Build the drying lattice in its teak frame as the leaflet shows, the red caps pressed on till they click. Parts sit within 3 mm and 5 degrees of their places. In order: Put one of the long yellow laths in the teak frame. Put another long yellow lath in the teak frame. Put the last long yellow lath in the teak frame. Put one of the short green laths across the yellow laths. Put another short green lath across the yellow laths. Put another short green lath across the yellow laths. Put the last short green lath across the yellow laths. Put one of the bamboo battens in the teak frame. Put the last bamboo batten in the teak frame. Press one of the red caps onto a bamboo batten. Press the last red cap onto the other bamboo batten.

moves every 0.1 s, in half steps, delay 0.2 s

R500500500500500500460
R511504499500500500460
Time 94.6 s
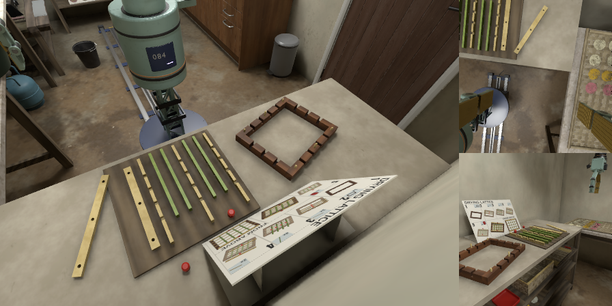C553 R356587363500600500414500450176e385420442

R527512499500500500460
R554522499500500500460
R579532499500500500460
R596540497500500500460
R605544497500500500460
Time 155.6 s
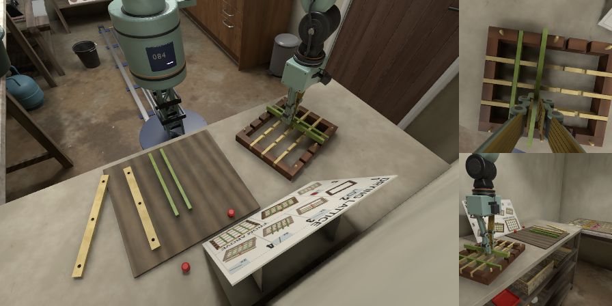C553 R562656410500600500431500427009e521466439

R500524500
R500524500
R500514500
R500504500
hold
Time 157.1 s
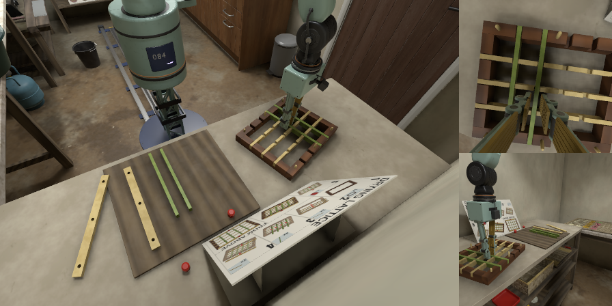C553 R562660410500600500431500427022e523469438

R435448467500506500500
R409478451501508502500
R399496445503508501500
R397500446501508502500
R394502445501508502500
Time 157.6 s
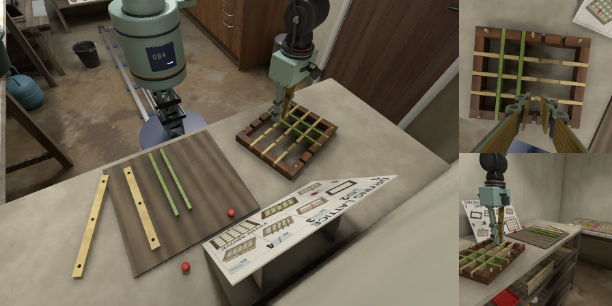C553 R548647402501600499429500430022e510457437

R397502446499508503500
R396502444500508504500
R397502446500508504500
R396502444499508503500
R396502444497508504500
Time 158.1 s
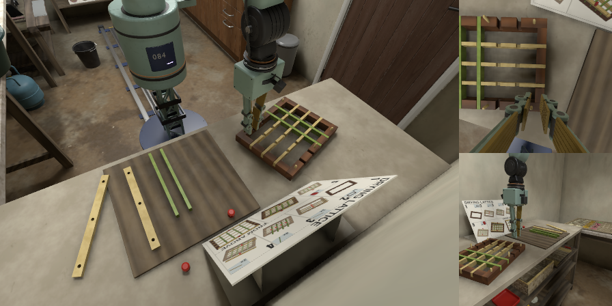C553 R522648388501600501424501435022e494454423

R397502446497508504500
R397502446499508503500
R397500446499508503500
R399502445499508503500
R399502445497508504500
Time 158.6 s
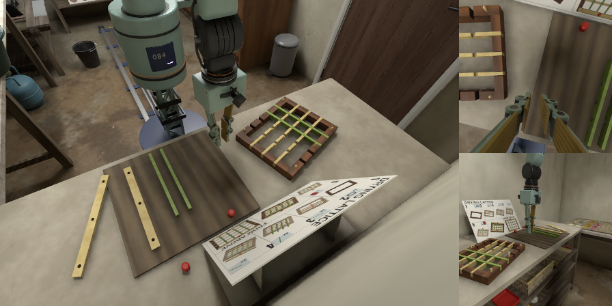C553 R495648373502600501419502441022e475453411

R396502444497508504500
R397500446497508504500
R400506449500508504500
R407516452500506504500
R430526462497506504500
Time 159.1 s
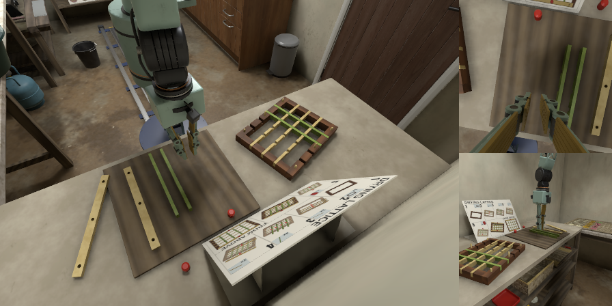C553 R469648359502600500415502447022e456454401

R459532479
R485528492
R496516497
R500504500499500503500
hold
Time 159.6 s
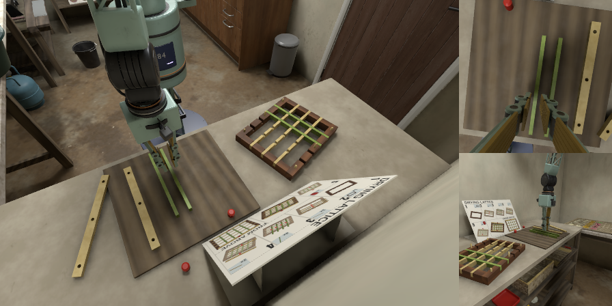C553 R457654353501600500414501449022e445459394

hold
R501516502
R501532502
R502546499
R502544499498500501500
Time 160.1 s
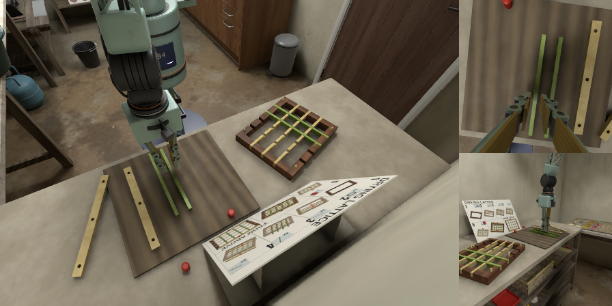C553 R457656353500600500414500449022e446460393

R500530500
R500516500
hold
hold
hold
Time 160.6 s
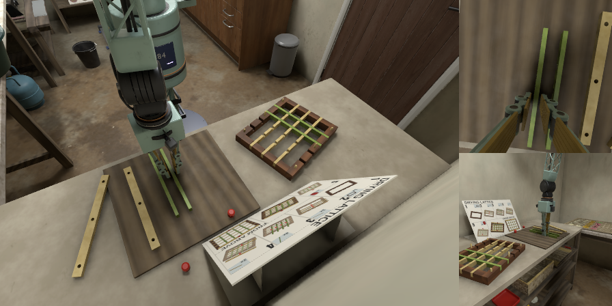C553 R457664353500600500414499449022e448467388

R500500500500500500478
hold
hold
hold
R500496500
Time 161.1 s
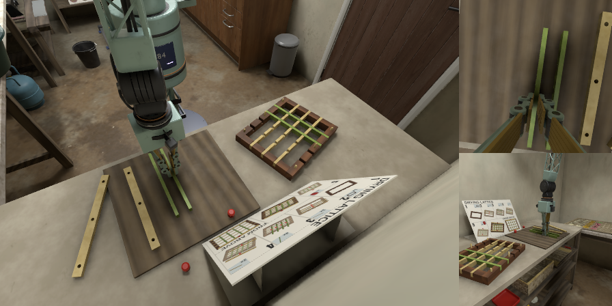C553 R457664353500600500414499449010e448467388

R500482500
R500460500
R504434503
R515422508502498499500
R545434521503496501500
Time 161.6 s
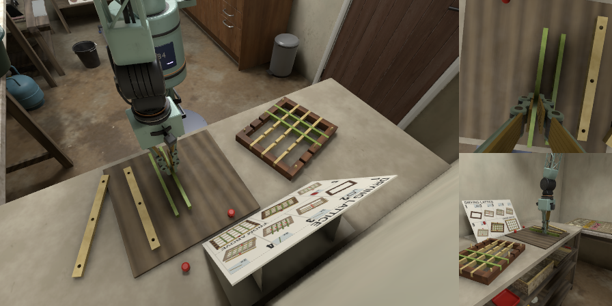C553 R457659353500600499414499449009e447464390

R578460536503494501500
R599484547501492502500
R606496550500490500500
R607502552502490499500
R607504552503492496500
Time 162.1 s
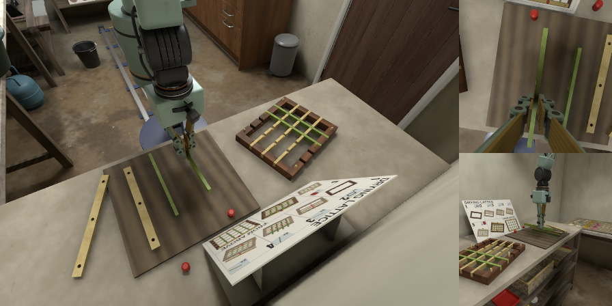C553 R473647361498600499416498445009e456453402

R607502552503492496500
R607502552503490496500
R609502553503490496500
R609504551503490496500
R607502552501492497500
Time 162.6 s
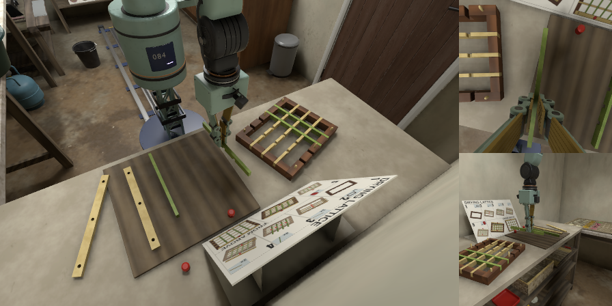C553 R500648374498600499421498439009e476454412

R607502552501492497500
R607502552503492496500
R609502551503490496500
R609504551503490496500
R607506552502490495500
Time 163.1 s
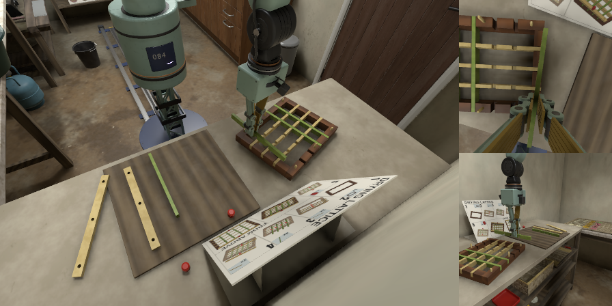C553 R528648387498600499426498433009e495456423

R597514546502492495500
R581526538502494495500
R552536525
R523538510501498497500
R504524503
